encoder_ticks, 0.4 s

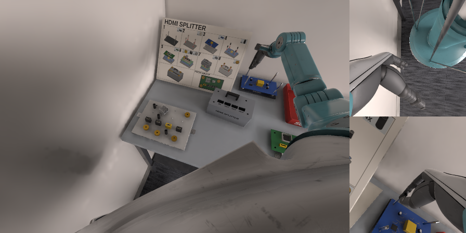R joints 25 50 11 64 36 -61 22, 489 -662 959, 14 10 -99, 71 -71 2, 2, tips 16 34 125, 16 58 126, 6 44 66. L joints -34 10 -6 80 9 -49 3, -22 257 596, -71 0 -70, -70 3 71, 96, tips 15 12 123, 21 -106 124, 4 -106 125. Torso joints 387. Base. Head -26 57. Camera 106 -30 1430, 49 -23 -84, -43 -90 0
2332,2618,2172,2774,2458,1357,2299,2,16,34,125,16,58,126,6,44,66,1658,2162,1979,2959,2148,1489,2086,96,15,12,123,21,-106,124,4,-106,125,387,0,0,2048,1758,2701

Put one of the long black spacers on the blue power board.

2332,2614,2171,2766,2456,1366,2296,0,16,39,123,17,53,125,6,44,66,1658,2162,1979,2959,2148,1490,2086,96,15,12,123,21,-106,124,4,-106,125,387,0,0,2048,1759,2701
